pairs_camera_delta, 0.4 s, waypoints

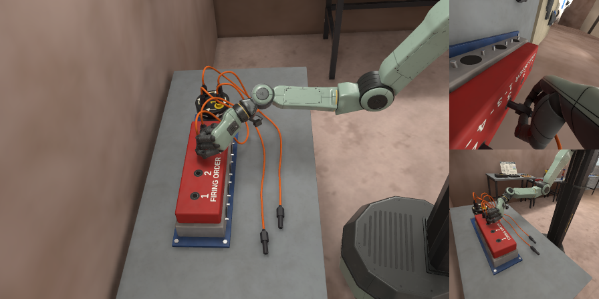R -93 -20 1375, -88 18 44, -15 77 -62, 6, tips 23 38 127, 24 73 130, 8 54 77, -14 51 69. Camera 1969, -9 -68 -73

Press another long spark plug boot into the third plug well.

position x=+5 y=+18 z=+23 rotation rx=+0.2 ry=+0.2 rz=-0.3 grip=-6 thumb thumb_x=+2 thumb_y=+25 thumb_z=-13 index index_x=+5 index_y=-23 index_z=-13 middle middle_x=+0 middle_y=+0 middle_z=+0 ring ring_x=+0 ring_y=+1 ring_z=-1
